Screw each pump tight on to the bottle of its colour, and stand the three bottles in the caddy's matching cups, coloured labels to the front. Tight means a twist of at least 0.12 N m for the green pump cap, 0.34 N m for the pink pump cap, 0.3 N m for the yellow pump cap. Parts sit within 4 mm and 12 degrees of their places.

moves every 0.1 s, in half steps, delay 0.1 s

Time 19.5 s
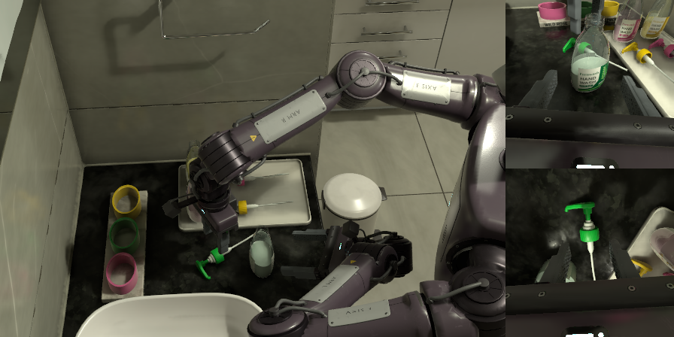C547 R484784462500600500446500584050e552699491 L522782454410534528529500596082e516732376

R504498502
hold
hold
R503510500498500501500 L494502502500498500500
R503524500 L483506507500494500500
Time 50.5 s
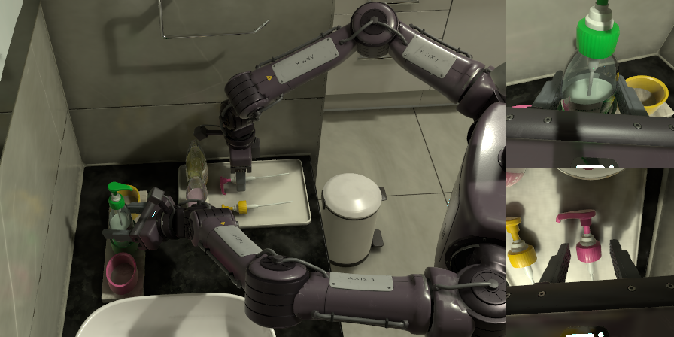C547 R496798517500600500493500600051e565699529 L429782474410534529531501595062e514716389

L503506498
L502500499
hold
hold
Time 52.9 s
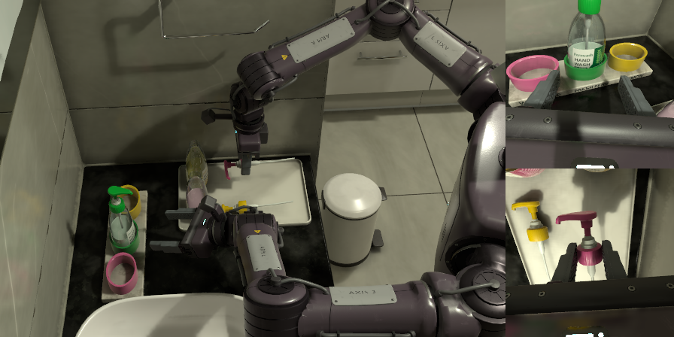C547 R499782516493600499488500599031e572691535 L458782468410535526528500596075e513714378

R552406488493480529500 L608500501500490500500
R555406484493478529500 L587500520500490500500
R553408482492476527500 L563500541501492502500
R553406482491476528500e605504539 L543500562501492502500
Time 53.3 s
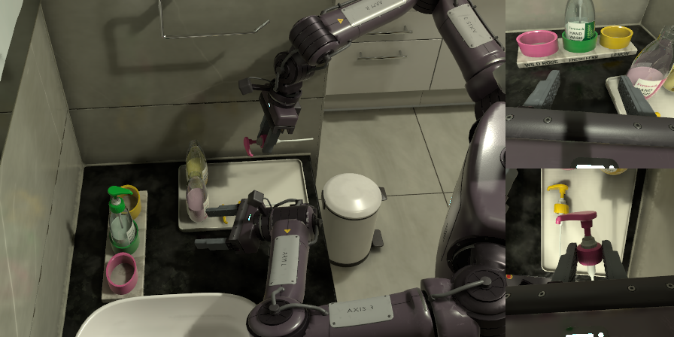C547 R511762513471595492472499596031e594685549 L478781470408535520521500598075e515729377

R556406483488478528500e606514533 L529498577500492500500
R558404482487478526500e600526528 L525496578500492500500
R555404481487476526500e593534521 L522496570500492500500
R551410479487478524500 L516498547
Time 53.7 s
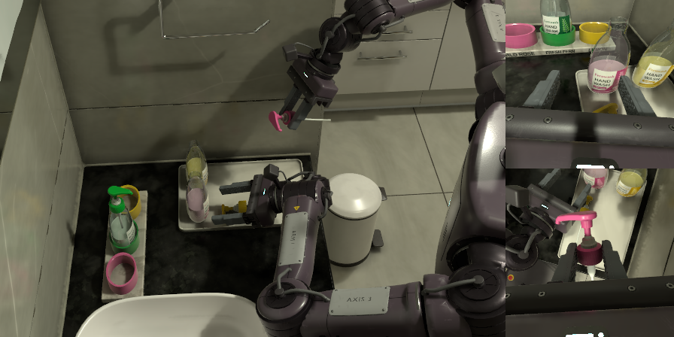C547 R523741510454586478456500590031e619688557 L485781487407535514515501599075e519740393

R547418480488480521500 L509498528500498500500
R535440483490486517500 L504496509
R522462490492492510500
R510482493 L500498497
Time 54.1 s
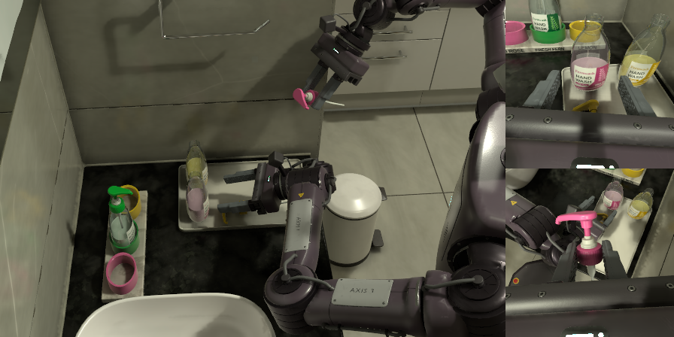C547 R532726507445576465446499584031e634697560 L487781493407535512513501599075e522743401

R502494496500498500500
hold
R502498499
L502498499501500502507
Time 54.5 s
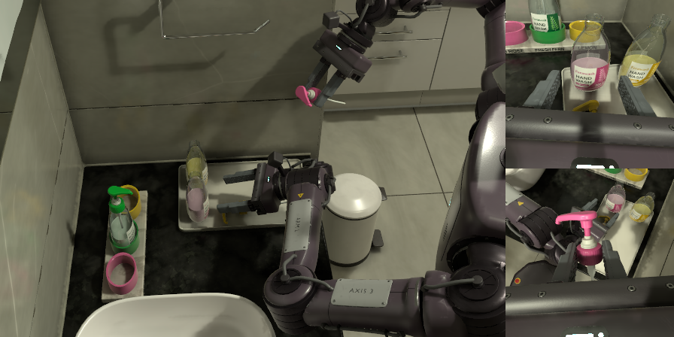C547 R532725506445575464444500583031e635698560 L486781492407535512513501599075e522742401

L493502500501498502500
L481506501
L465510502502494499500
L453516503502492499500
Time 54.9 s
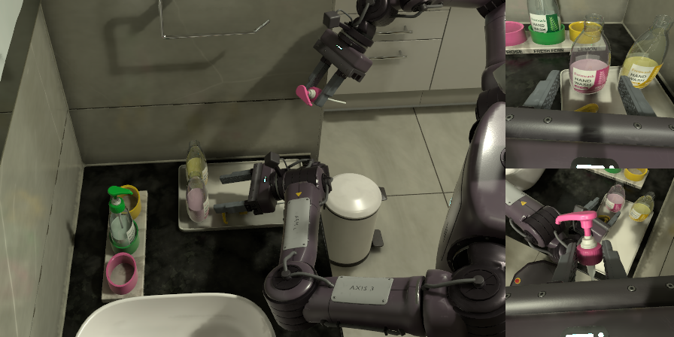C547 R532724507445575464445500583031e635698560 L483782493407534511512500599076e522741402

L450516505501492502500
L453512503501494502500
L458510500500496500500
L466508500500496500500
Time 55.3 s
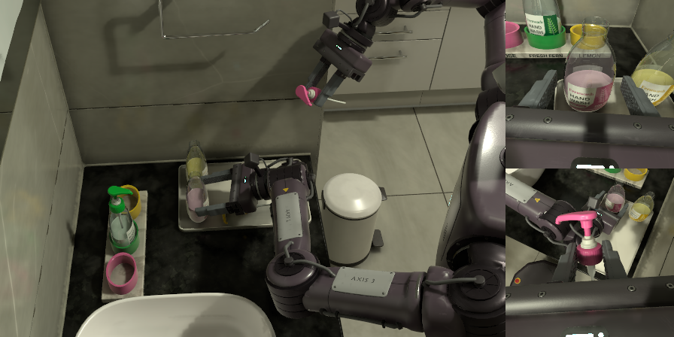C547 R532724507445575464445500583031e635698560 L472786495406534506506500600082e523739407

L474504498
L484502499
L493500497
hold
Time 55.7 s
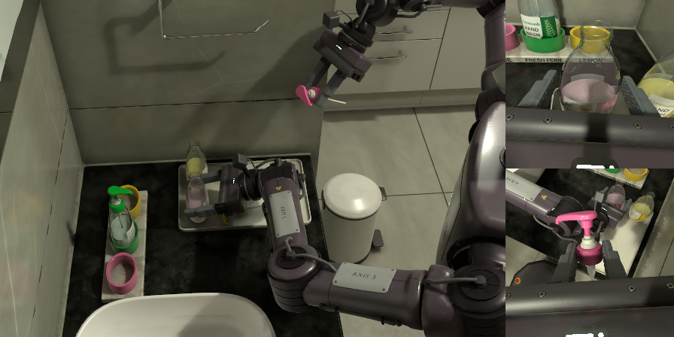C547 R532724507445575464445500583031e635698560 L467787495406534504505500600082e523738409

hold
hold
L502498499500500500460
L502498499500500500460
L502498499502500499460
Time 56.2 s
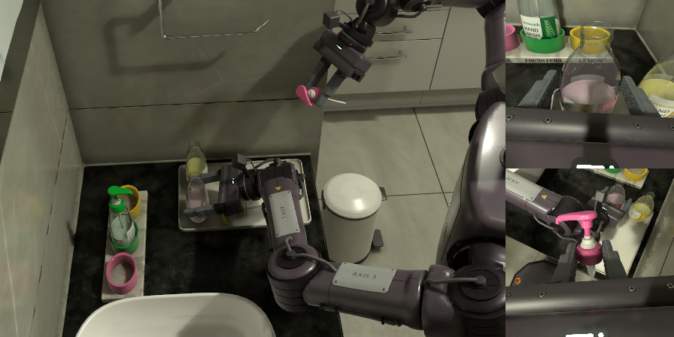C547 R532724507445575464445500583031e635698560 L467787495406534504505500600082e523738409

hold
hold
L502500496500500500460
L502500496500500500490
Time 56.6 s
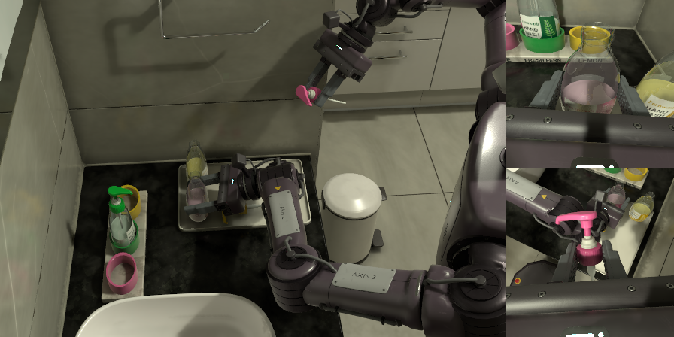C547 R532724507445575464445500583031e635698560 L467787495406534505505499600065e523738409

L502500496500500500490
L500500497500500500490
hold
L504496495
L509488492
L519476485
L532464475500504500500
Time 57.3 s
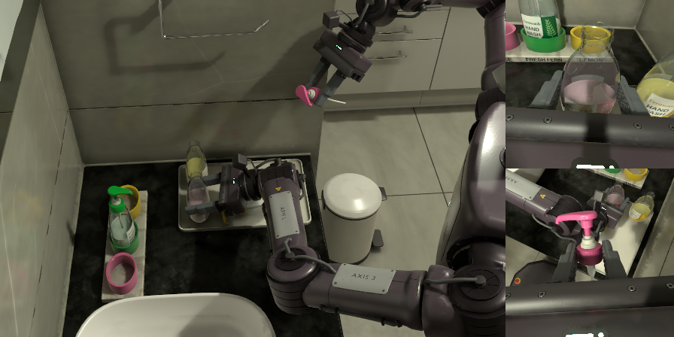C547 R532724507445575464445500583031e635698560 L468787494406534505505499600065e523738408

R501498487498498504500 L551466462500510500500
R496498473494494509500 L569474449501516502500
R488500448488486518500 L583484440501522502500
R479502417478476528500 L591490434498528501500
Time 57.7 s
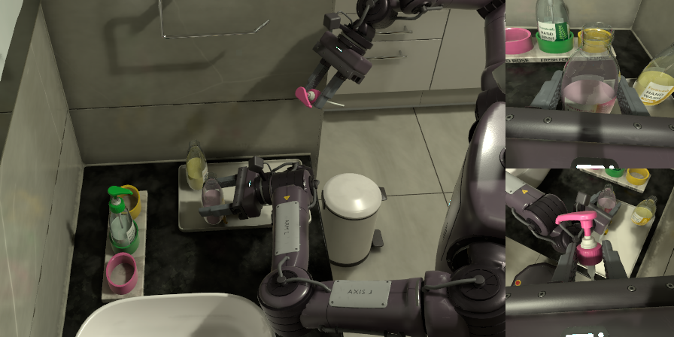C547 R531724504444573461443500582031e635699560 L478780487407534512512499599065e519739396

R473500395470468533500 L595494434498530501500
R472498383463464538500 L598496434500530500500
R473500380457464537500e470506506 L595498434499528498500
R475500383454462535500 L589498438499526498500
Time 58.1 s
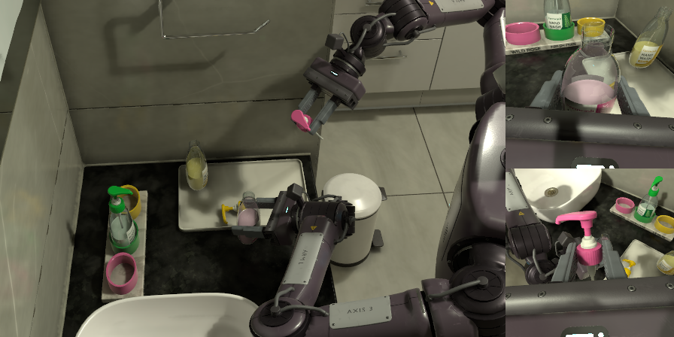C547 R526725483441549435426500567031e635704561 L499779473412534532534499594065e516733379

R480500397454462532500 L572498450500522500500
R485502415452464529500 L548500464500516500500
R490504436457470523500 L525500480500508500500
R494504460470480513500 L510500493
